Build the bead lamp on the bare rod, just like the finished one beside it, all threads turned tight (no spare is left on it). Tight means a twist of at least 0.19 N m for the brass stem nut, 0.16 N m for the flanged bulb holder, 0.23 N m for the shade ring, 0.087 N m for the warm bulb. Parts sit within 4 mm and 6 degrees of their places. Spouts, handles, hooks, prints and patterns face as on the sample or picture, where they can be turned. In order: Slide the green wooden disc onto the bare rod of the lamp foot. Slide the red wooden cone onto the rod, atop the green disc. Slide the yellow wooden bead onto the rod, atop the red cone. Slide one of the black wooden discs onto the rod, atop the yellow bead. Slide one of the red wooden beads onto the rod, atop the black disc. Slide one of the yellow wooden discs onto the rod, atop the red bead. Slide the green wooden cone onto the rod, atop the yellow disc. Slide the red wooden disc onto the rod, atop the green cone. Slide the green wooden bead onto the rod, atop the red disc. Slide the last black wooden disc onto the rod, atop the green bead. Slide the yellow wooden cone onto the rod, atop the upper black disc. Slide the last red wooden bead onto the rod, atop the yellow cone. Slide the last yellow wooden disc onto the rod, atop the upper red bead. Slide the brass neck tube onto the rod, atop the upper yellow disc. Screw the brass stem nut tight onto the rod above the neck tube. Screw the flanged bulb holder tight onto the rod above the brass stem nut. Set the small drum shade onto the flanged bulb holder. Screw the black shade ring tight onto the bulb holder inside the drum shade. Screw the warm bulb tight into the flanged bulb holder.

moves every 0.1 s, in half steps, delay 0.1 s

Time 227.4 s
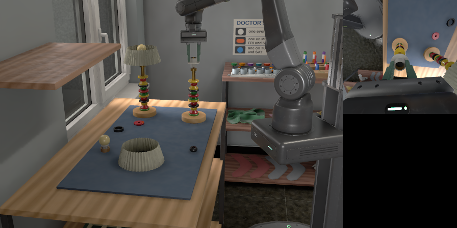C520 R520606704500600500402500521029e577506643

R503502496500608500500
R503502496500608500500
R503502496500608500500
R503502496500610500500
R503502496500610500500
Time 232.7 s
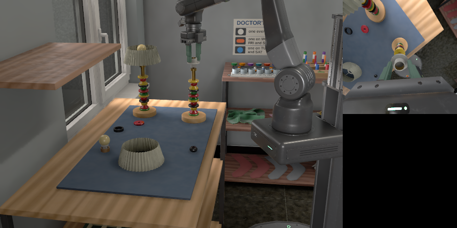C520 R521606704500600500576500565030e577506644

hold
hold
R502498498500508500492
R502500498500546500500
R502502498502588500500
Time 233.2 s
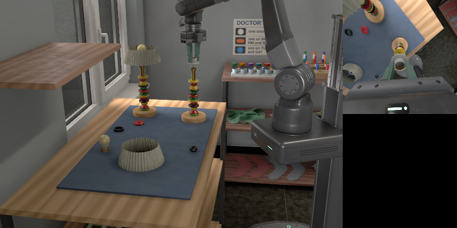C520 R520606704500600500585500552029e577506644

R502502498502604500500
R502502498500608500500
R502502498500608500500
R502502498500608500500
R502502498500608498500
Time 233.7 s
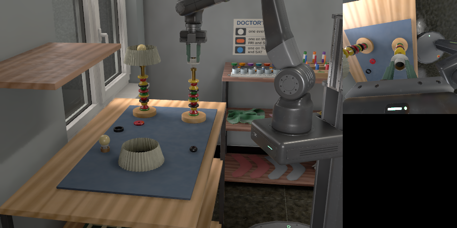C520 R520606704500600500589500455029e577506644

R504502499500608498500
R504502499500608498500
R504502499500608498500
R504502499500608498500
R505502497500610498500
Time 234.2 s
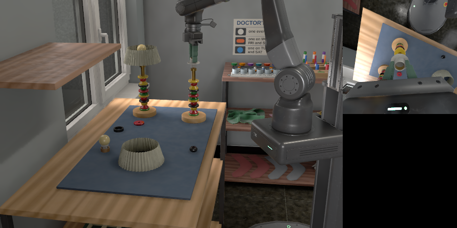C520 R520606704499600500497500400029e577506643

R505502497500610498500
R505502497498608498500
R505502497498608500500
R505502497498608500500
R505502497498608500500
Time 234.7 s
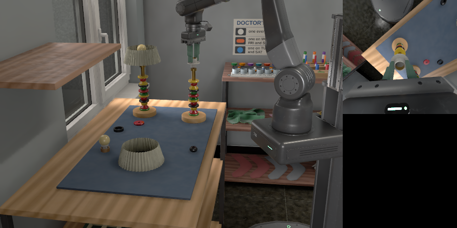C520 R520607704499600500418500443029e577506643

R503502496498608500500
R503502496498608500500
R503502496498608500500
R503502496498608500500
R503502496498608500500
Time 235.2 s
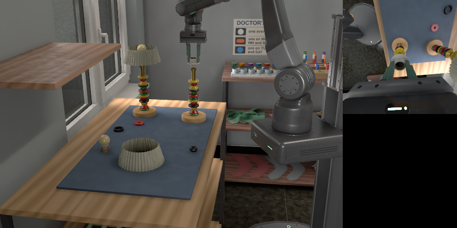C520 R520607704500600500409500541029e577506644

R503502496500608500500
R503502496500608500500
R503502496500608500500
R501502496500608500500
R501502496500608500500
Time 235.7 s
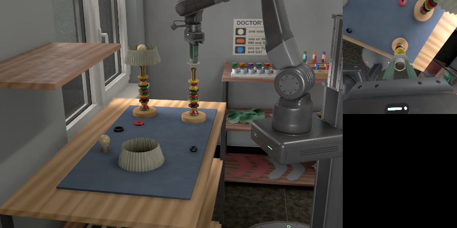C520 R521607704500600500488500599029e577506644

R501502496500602502500
R500502498500564500500
hold
hold
hold
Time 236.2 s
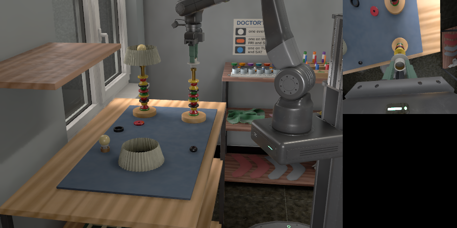C520 R521607704500600500537500593029e577506644

R502502498500500500512
hold
hold
hold
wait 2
R501498496500474502500
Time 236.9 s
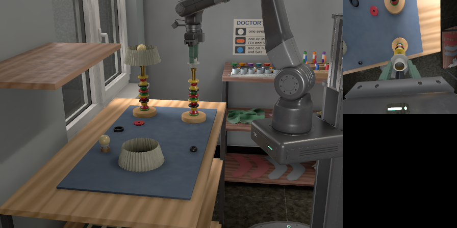C520 R521607704501600500537500593041e577506644

R500496498500432502500
R500496498500402500500
R500498498500394500500
R500498498500392500500
R502498498500392500500
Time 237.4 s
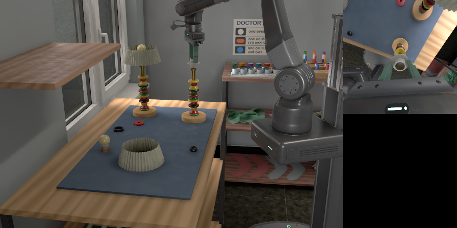C520 R520607704500600500454501589041e577506644

R502498498500392500500
R502500498500394502500
R500500498500394502500
R500498498500392500500
R500498498500392500500
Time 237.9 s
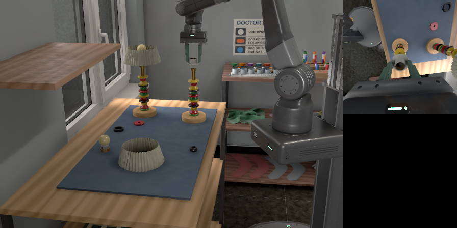C520 R521607704500600500400500506041e577506644

R502498498500392500500
R502498498500392500500
R502498498500394500500
R500500498500394500500
R500500498500392500500
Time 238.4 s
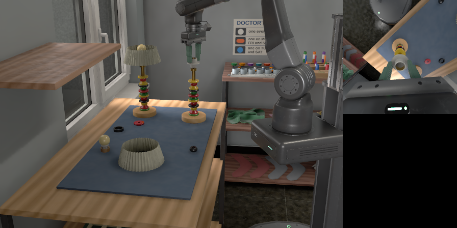C520 R521607704500600500443500418041e577506644

R500498498500392502500
R502498498500392502500
R502498498502392500500
R502500498502394500500
R501500496500394500500
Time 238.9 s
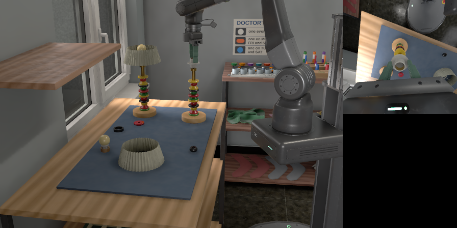C520 R521607704500600500550500413041e577506643

R500498498500392500500
R500498498500392500500
R502498498500392500500
R502498498500418500500
R502498498500462500500
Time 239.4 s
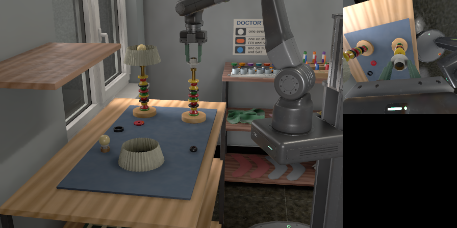C520 R521607704500600500599500484041e577506644

R500500498500490500500
hold
R502498498500500500482
R502498498
hold
hold
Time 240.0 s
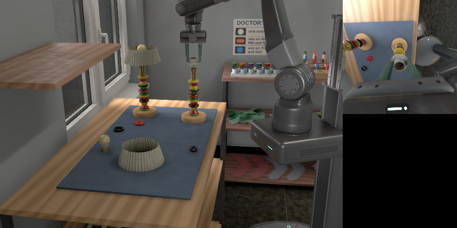C520 R520607704500600500599500485029e577506644

hold
hold
R502500498500526500492
R502502498500570500500
R502502498502598500500
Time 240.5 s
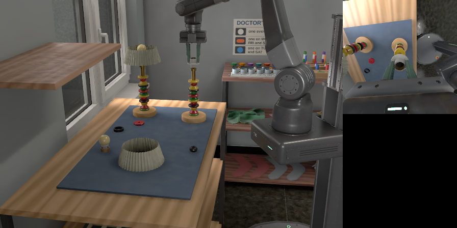C520 R520607704500600500588500453029e577506644

R502502498502606500500
R502502498500608500500
R502502498500608500500
R503502496502608500500
R503502496500608498500
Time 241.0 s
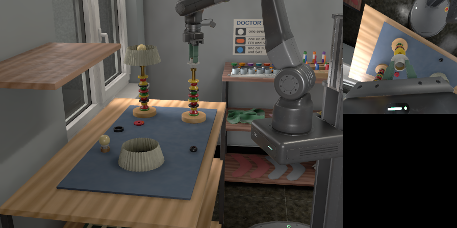C520 R520607704500600500515500401029e577506644

R502502498500608498500
R502502498500608498500
R503502496500608498500
R503502496500608498500
R503502496500608498500
